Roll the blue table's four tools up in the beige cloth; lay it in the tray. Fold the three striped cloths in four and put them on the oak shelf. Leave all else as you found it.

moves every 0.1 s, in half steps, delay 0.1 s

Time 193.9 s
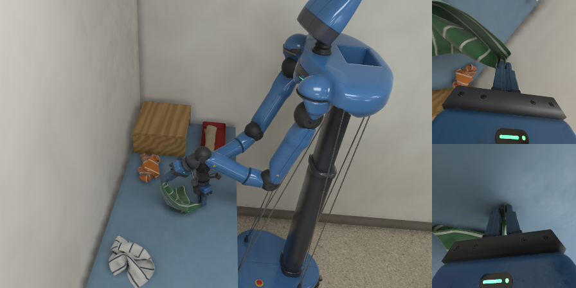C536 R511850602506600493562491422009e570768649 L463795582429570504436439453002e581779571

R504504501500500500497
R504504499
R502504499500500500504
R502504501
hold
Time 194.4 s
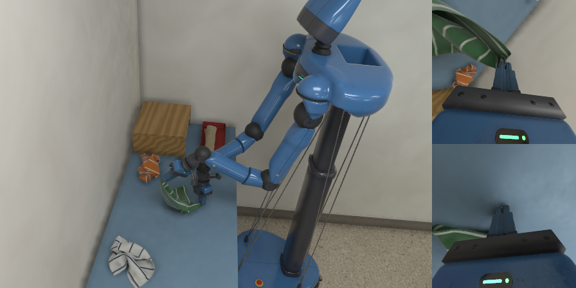C536 R511850602505600493562491422004e571768650 L463795582429570504436439453002e581779572

hold
R502504501501500498497
hold
hold
hold
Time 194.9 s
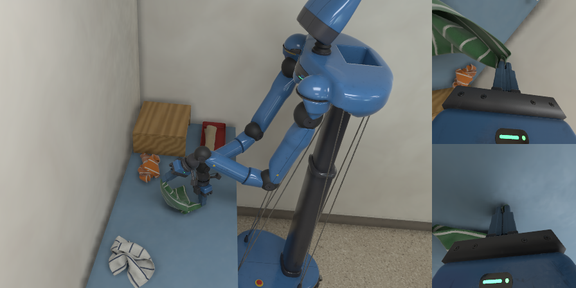C536 R511850602506600493562491422003e570768649 L463795582429570504436439453002e581779572

hold
hold
hold
hold
R503498503501498502500 L503498497512494499500
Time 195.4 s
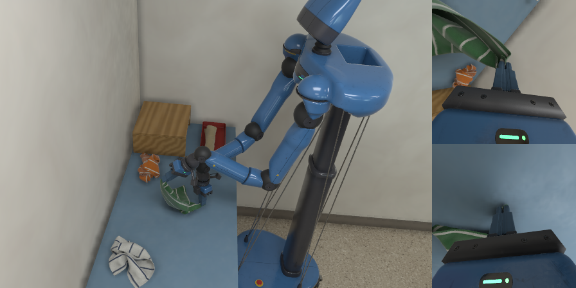C536 R511850602506600493562491422003e570768649 L463795582429570504436439453002e581779572

R502492508504496505500 L506494492525486499500
R501486510504494505500 L507492490529484500500
R501482510504496505500 L508490491529484500500
R500480508502496506500 L508490491529484500500
R500482508502496506500 L508492491529484498500
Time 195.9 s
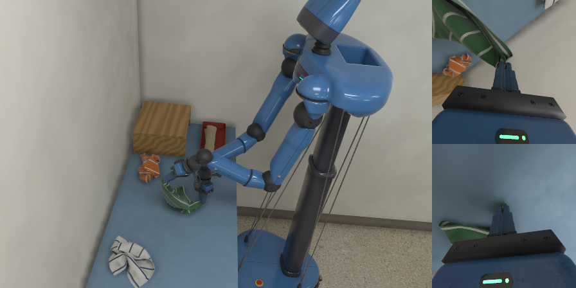C536 R511846604501600495566496425003e575771652 L465794580429569512444454431002e583779570

R501480510504496505500 L507492490529482498500
R501480510503496503500 L507492490529482500500
R500480508503496503500 L507492490529484500500
R498478509504496505500 L507492490529484498500
R499478511502496506500 L507490490529484498500
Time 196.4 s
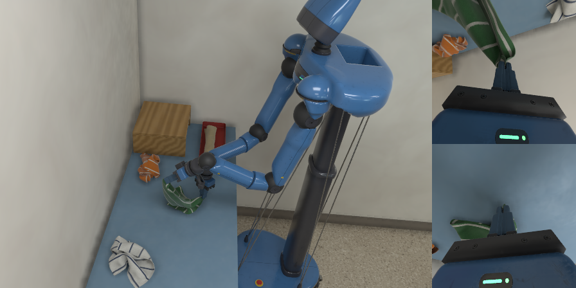C536 R511841606497600498568500427003e577772653 L467792577427566519455475414002e585780569

R501478512502496506500 L509490489529484500500
R501476510504496505500 L510490491529484500500
R499476511504494505500 L509490489529484498500
R499476511504492507500 L509490489530486495500
R499474511505492509500 L509492489531486493500
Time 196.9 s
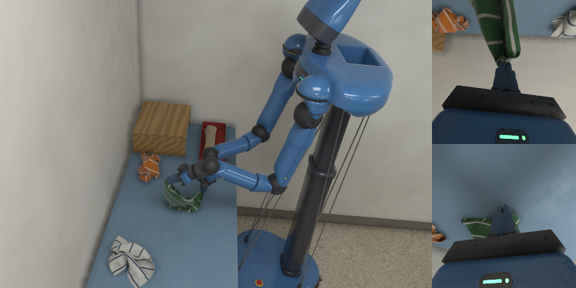C536 R511834610491600500572507431003e581775656 L470789574425561526470504405002e588780567

R497472511505492511500 L509492489531486491500
R498472513505492511500 L509492489530488489500
R500470513507492508500 L509492489530488489500
R498468513507492508500 L511490488531488491500
R498468513505492511500 L511490486531488491500
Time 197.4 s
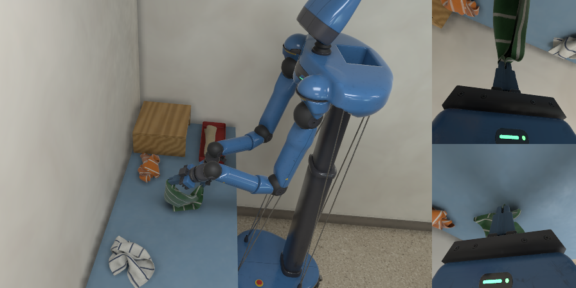C536 R510826613481598504576517437003e585776658 L472787570427559535484535408002e589780566

R498468515505492511500 L511490488531488491500
R498466515505492511500 L511490488530488489500
R498466513505492509500 L511490488530488489500
R498466513505492509500 L511488488531488491500
R496464514505490511500 L511488488531488491500
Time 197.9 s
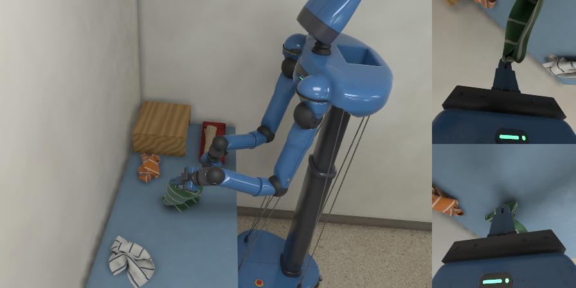C536 R510818616472596506578526444003e588777660 L475784567428555542497559419002e589780565

R498466513507490510500 L511488488531488491500
R500466513507492510500 L511488488530488489500
R498466513505492511500 L514490490529488485500
R497466511505492509500 L514488492528490483500
R495464512505492509500 L514488492528492483500
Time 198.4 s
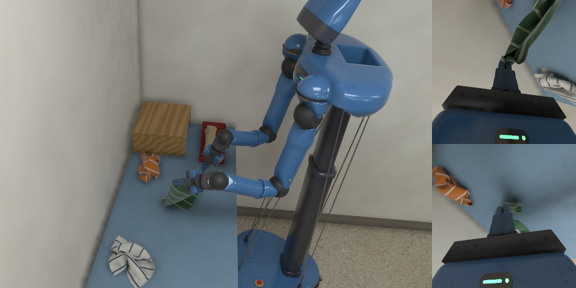C536 R509808620462592509580537452003e591778662 L478781564428550549514579440002e590781564

R495464512505492511500 L514488490530492481500
R496464514505492511500 L516488489530492481500
R498464513505492511500 L516486491530492481500
R496462514507492510500 L518486491528492481500
R495462512507492510500 L518486491528492481500
